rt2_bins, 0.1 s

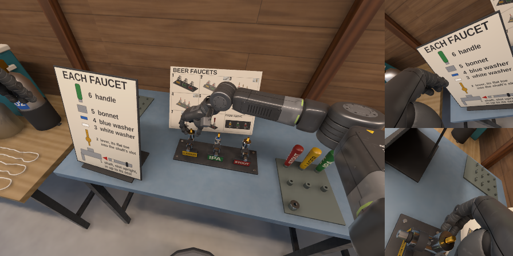R 521 -84 131, 2 -2 -100, 55 83 -1, 30, tips 15 24 124, 24 68 125, 7 69 125, -10 43 56, -22 42 51. L 342 271 423, 0 0 -100, -100 0 0, 96, tips 15 12 123, 21 -106 124, 4 -106 125, -13 -107 122, -28 -104 102. Base. Head -9 45. Camera 72 -12 619, 69 -11 -71, -16 -99 0

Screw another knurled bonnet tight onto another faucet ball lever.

0 128 128 128 128 129 158 174 128 128 128 128 128 128 128 128 128 128 128 129 128 128 129 128 128 128 128 128 128 0 128 128 128 128 128 128 128 128 128 128 128 128 128 128 128 128 128 128 128 128
